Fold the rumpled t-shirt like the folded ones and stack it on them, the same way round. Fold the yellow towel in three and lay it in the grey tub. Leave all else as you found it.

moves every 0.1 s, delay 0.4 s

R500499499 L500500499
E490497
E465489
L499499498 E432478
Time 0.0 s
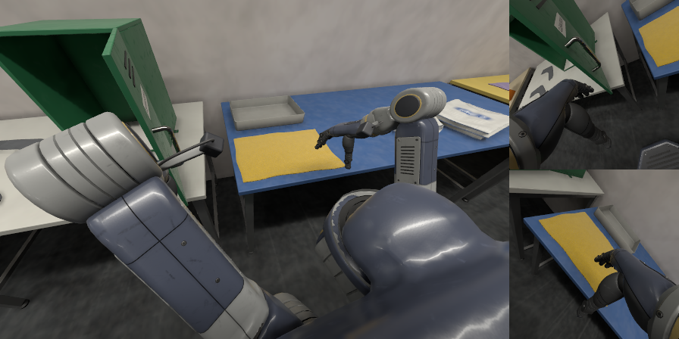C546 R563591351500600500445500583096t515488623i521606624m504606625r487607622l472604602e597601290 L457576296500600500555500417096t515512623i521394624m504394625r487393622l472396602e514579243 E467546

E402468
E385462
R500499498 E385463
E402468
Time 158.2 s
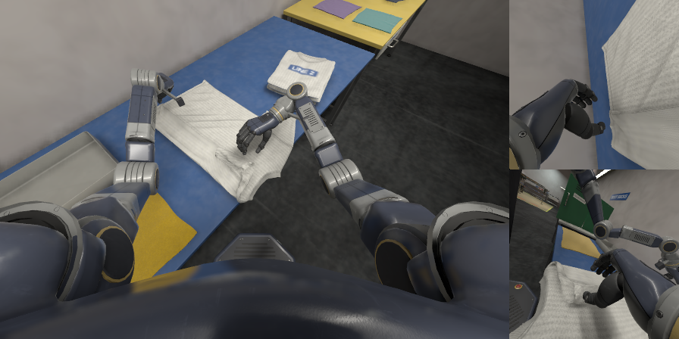C562 R499622333468587463418455465049t514515625i521579625m504579625r487579621l473581610e562607295 L404623402449583522475510404049t515485624i521421625m504421625r487420622l472419610e424604292 E500562

R513491494502513495500 L512489471498498494500
R513491494502513495500 L513490471498498494500
R512491494503514495500 L513490471498498494500
R512491494503514494500 L512489471498498494500e499506491
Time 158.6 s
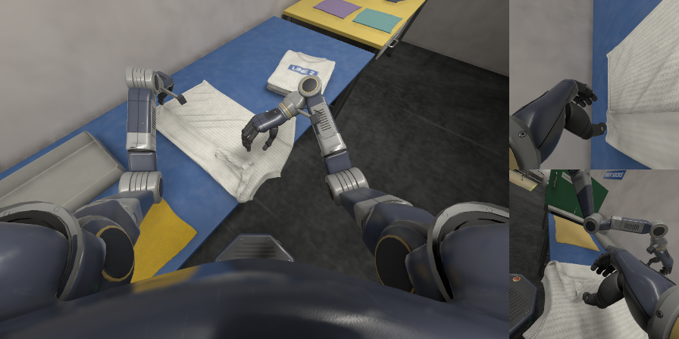C562 R505618331470592473409465480049t514514624i521579625m504579625r487580621l473581610e567612289 L410617390457588521479513403050t515486624i521421625m504421625r487420622l472419610e425610286 E500562

R513490494503513494500 L512489470498499494500
R513490494503513495500 L512490470498499494500
R512491494502513495500 L512489471498498494500
R512491494502513495500 L513489471498498494500
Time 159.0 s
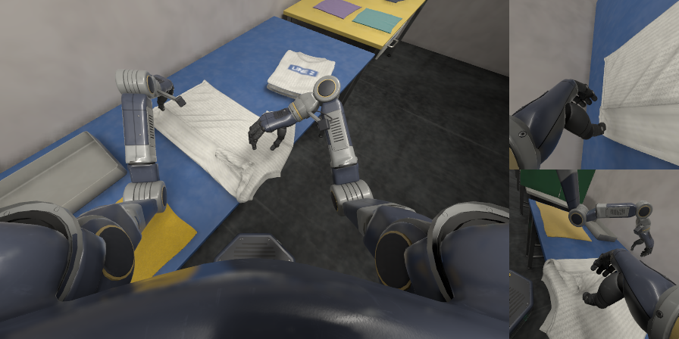C562 R510614329474595483404473499049t514514624i521579625m504579625r487580621l473581610e570616282 L416613377464592518483512402050t515486624i521421625m504421625r487420622l472419610e426614281 E500562

R512491494503514495500 L513490471498499494500
R512491494503514494500 L512490471498499494500
R512491493503513494500 L512489471498498494500
R512491494503513495500 L512490471498498494500
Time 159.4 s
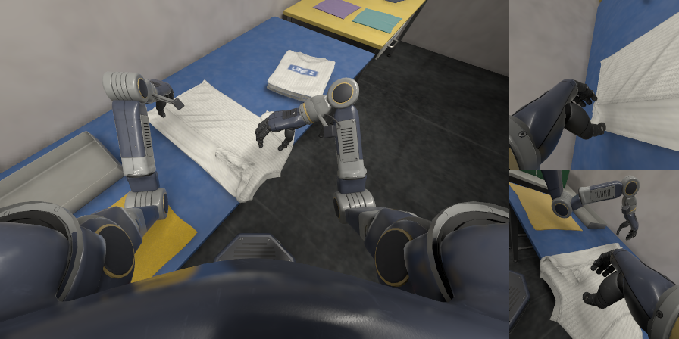C562 R515611328478597491403480516049t514514624i521579625m504579625r487580621l473581610e571618278 L421609366472595516486512402050t515486624i521421625m504421625r487420622l472419610e427617278 E500562

R512491494502513495500e506499498 L513490471498499494500
R512491494502513494500 L512489472498499494500
R508494496502509496500 L508493481499499496500
L503498492
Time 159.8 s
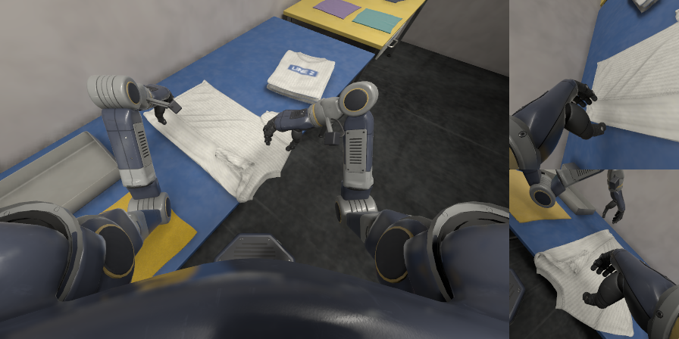C562 R521607326485599500407486535049t514514624i521579625m504579625r487580621l473581610e572619276 L427605353480597513489511401050t515486624i521421625m504421625r487420622l472419610e429619275 E500562

hold
L500499500499500500500
hold
hold
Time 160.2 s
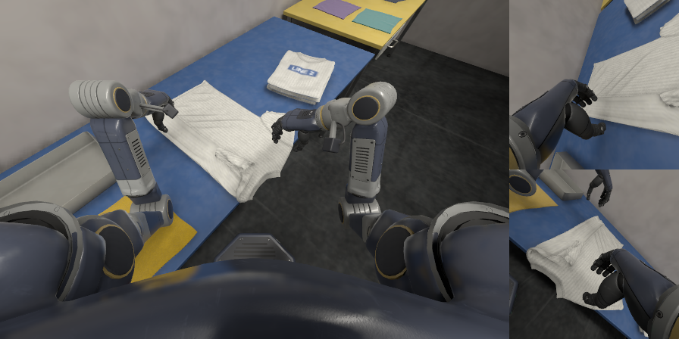C562 R525604325492600505414491549050t514514624i521579625m504579625r487580621l473581610e574619276 L431602344487598512492511401050t515486624i521421625m504421625r487420622l472419610e430620274 E500562

hold
hold
hold
L500500500
